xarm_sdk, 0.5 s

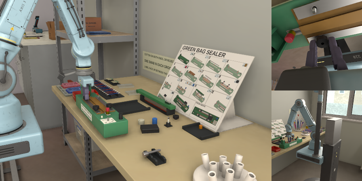R 391 90 81, 0 0 -100, -7 -100 0, 23. Base. Camera 79 -977 417, 44 85 -28, 89 -46 0
arm.set_servo_cartesian([390.6, 89.8, 80.8, 180.0, 0.0, -3.9])
arm.set_gripper_position(267)
base.move(0.0, 0.0, 0.0)

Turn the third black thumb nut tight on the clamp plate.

arm.set_servo_cartesian([401.4, 82.7, 79.7, 180.0, 0.0, -71.0])
arm.set_gripper_position(0)
